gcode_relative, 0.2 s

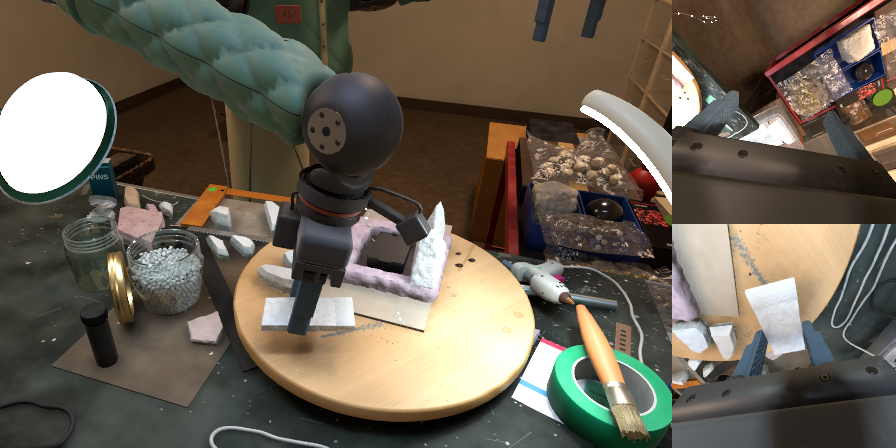R 971 -377 849, -9 -20 -97, 90 -44 1, 46. L 756 214 1070, 0 0 -100, 0 100 0, 110. Camera 1339 -540 1189, -75 42 -51, 47 88 3

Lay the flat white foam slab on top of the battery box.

T1 G91 G1 X-6.3 Y11.8 Z13.4 A0.0 B0.0 C8.0 S46.0
T2 G91 G1 X-0.6 Y0.3 Z0.3
